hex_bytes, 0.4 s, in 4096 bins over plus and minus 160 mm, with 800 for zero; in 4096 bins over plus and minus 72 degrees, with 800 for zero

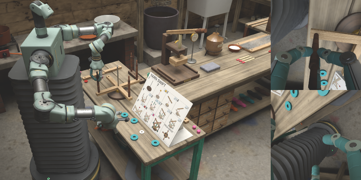R -132 1022 1156, 4 83 56, -49 51 -71, 102, tips 0 -85 146, 20 12 147, -60 34 147. L -265 1014 1635, -2 100 -2, 36 3 93, 8, tips 0 11 145, 12 -7 146, -10 -6 146. Base. Camera 1959, 0 56 83, 100 1 0

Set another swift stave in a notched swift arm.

800800800800800800486800800800800800800800800800800800800800800800EEA80095A8E79BC6F497A6476F3992800800800
